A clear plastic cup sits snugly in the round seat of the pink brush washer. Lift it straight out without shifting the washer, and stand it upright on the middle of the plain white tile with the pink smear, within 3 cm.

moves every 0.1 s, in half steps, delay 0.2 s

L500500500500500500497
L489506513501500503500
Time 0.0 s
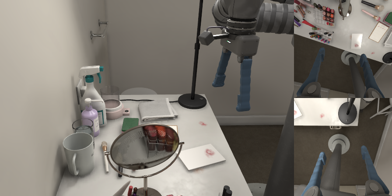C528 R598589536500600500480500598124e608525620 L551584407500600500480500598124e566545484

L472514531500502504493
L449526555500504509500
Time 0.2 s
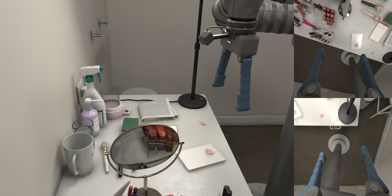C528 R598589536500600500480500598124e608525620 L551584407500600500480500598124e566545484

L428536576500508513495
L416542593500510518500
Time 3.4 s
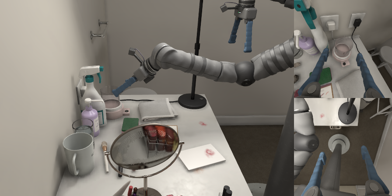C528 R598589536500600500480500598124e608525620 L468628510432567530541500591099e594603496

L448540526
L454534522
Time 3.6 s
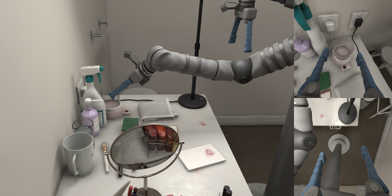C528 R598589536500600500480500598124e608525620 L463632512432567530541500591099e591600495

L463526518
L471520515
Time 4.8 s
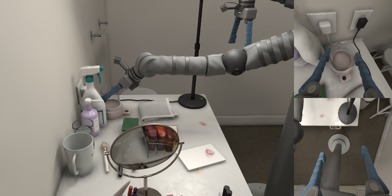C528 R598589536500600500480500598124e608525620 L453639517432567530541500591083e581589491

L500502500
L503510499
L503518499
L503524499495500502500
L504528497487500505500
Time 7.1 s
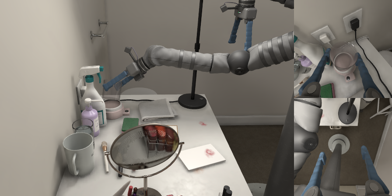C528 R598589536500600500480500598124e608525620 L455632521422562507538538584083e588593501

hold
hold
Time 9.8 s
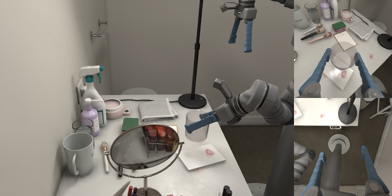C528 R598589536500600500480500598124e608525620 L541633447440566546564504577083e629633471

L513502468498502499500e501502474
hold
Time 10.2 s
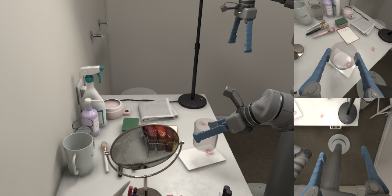C528 R598589536500600500480500598124e608525620 L545634438442566547566504575083e629634462

hold
L497522505
L494544508
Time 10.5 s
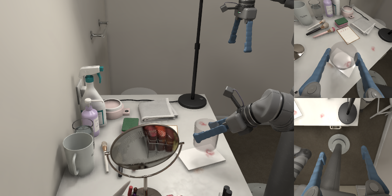C528 R598589536500600500480500598124e608525620 L545634438442566547566504575083e629634462

L493558510
L492558507e487490556
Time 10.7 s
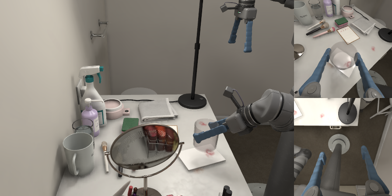C528 R598589536500600500480500598124e608525620 L545634438442566547566505575083e629634462

L496550505
L498540504
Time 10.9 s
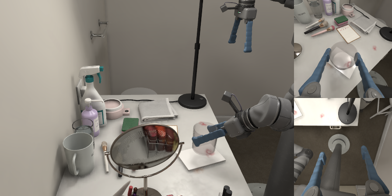C528 R598589536500600500480500598124e608525619 L545639439442566548566504575083e629633466

L499532502
L500524500500500500521
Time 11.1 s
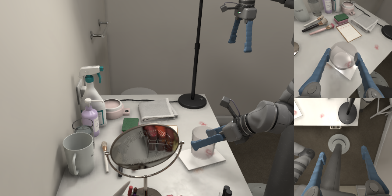C528 R598589536500600500480500598124e608525619 L544644439442566548566504575083e628633470

L500516500
hold
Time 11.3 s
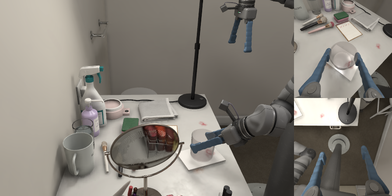C528 R598589536500600500480500598124e608525619 L544646439442566547566504575083e627632472

hold
hold
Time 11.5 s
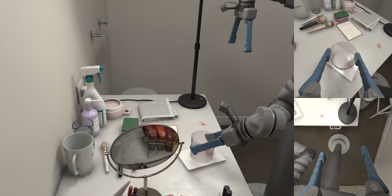C528 R598589536500600500480500598124e608525620 L544647439442566548566504575083e627632473

hold
hold
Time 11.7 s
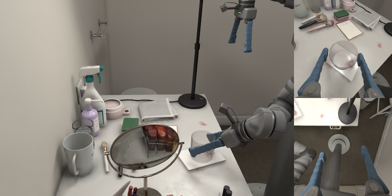C528 R598589536500600500480500598124e608525620 L544648439442566547566504575104e627632473

hold
L511486490
L523474480
L535458468
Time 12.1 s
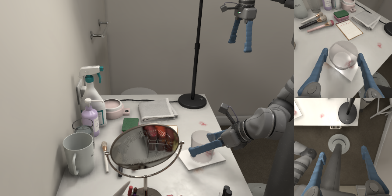C528 R598589536500600500480500598124e608525620 L544648439442566547566504575104e627632474

L542446464
L542430464
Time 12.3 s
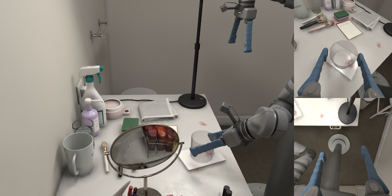C528 R598589536500600500480500598124e608525620 L545647438442566547566504575104e628633472

L541422466
L534426470
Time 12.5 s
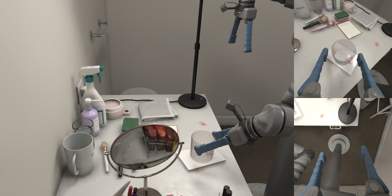C528 R598589536500600500480500598124e608525620 L549643435442566547566505575104e630634467

L526438477
L518460486
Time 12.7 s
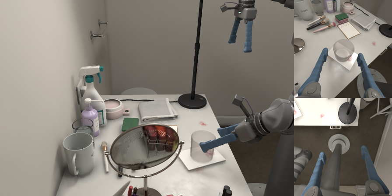C528 R598589536500600500480500598124e608525620 L552636432441566547566505575104e633635460

hold
hold
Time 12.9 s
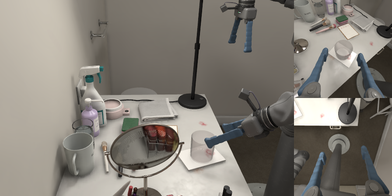C528 R598589536500600500480500598124e608525620 L555631430442566547566505575104e634635454

hold
hold
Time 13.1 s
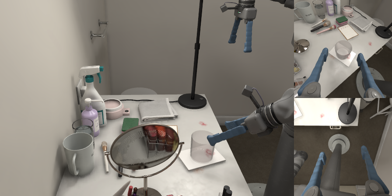C528 R598589536500600500480500598124e608525620 L556628429442566547566505575104e635635452

hold
hold
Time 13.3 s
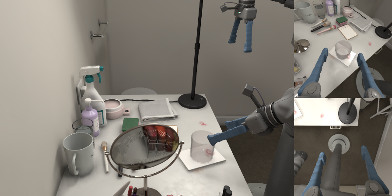C528 R598589536500600500480500598124e608525620 L556628429442566547566504575104e635635451

hold
hold
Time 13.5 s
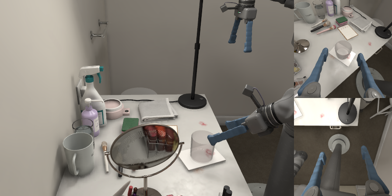C528 R598589536500600500480500598124e608525620 L556628429442566547566504575104e635635451

hold
hold
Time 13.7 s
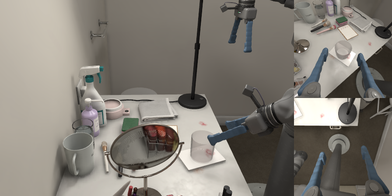C528 R598589536500600500480500598124e608525620 L556628429442566547566504575104e635635451

hold
hold
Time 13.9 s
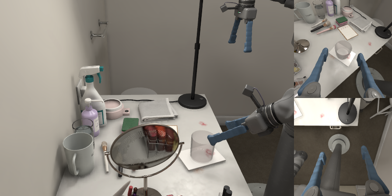C528 R598589536500600500480500598124e608525620 L556628429442566547566504575104e635635451

done
